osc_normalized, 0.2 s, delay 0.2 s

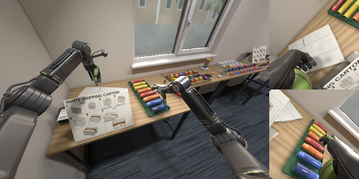R 552 -210 238, 6 2 -100, 96 26 7, 96, tips 15 -36 106, 21 129 107, 4 130 108, -13 131 105, -31 125 83. L 636 197 338, -32 -4 -95, -94 -9 32, 55, tips 15 -12 124, 21 -82 126, 4 -83 125, -12 -83 122, -27 -84 109. Base. Head -5 38. Camera 111 -7 669, 79 -6 -62, -8 -100 0

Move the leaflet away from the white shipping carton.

[0.000, 0.000, 0.000, 0.000, 0.000, 0.000, -1.00, 0.000, 0.000, 0.000, 0.000, 0.000, 0.000, 0.000, 0.000, 0.000, 0.000, 0.000, 0.000, 0.000, 0.000, 0.000, -0.004, -0.003, 0.003, -0.005, 0.012, 0.001, -0.14, 0.007, 0.004, 0.000, 0.000, 0.003, 0.006, 0.000, 0.000, 0.000, 0.000, 0.000, 0.000, 0.000, 0.000, 0.000, 0.000, 0.000, 0.000, 0.000, 0.000]
